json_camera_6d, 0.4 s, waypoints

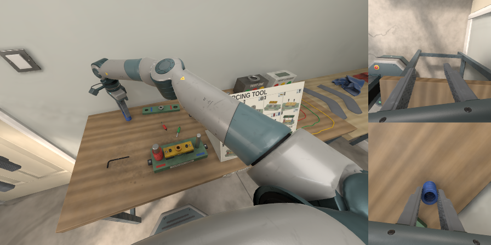R -336 -54 710, 0 66 75, -73 -51 44, 31. L -566 178 399, 0 66 75, -49 -66 58, 60. Base. Head -17 48. Camera 1409, 0 -66 -75
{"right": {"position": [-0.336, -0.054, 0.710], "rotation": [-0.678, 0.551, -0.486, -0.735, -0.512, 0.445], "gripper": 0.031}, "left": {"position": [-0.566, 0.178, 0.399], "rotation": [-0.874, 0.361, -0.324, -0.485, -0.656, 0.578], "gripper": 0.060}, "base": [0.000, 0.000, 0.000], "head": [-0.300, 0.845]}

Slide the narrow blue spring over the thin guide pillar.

{"right": {"position": [-0.321, -0.069, 0.682], "rotation": [-0.676, 0.554, -0.487, -0.737, -0.510, 0.443], "gripper": 0.000}, "left": {"position": [-0.566, 0.178, 0.399], "rotation": [-0.874, 0.361, -0.324, -0.485, -0.656, 0.578], "gripper": 0.060}, "base": [0.000, 0.000, 0.001], "head": [-0.299, 0.845]}
